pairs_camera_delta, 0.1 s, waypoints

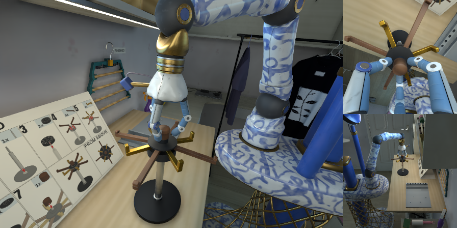R -19 42 401, -10 90 42, 41 -35 84, 39, tips 0 -28 147, 24 14 146, -24 13 146. Base. Camera 1316, 9 -91 -41

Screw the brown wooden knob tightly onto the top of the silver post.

position x=-1 y=+0 z=+0 rotation rx=+1.6 ry=-15.4 rz=-7.0 grip=+1 thumb thumb_x=+0 thumb_y=+0 thumb_z=-1 index index_x=+0 index_y=+0 index_z=-1 middle middle_x=+0 middle_y=+0 middle_z=+0 | base forward=+0 left=+0 turn_left=+0.0
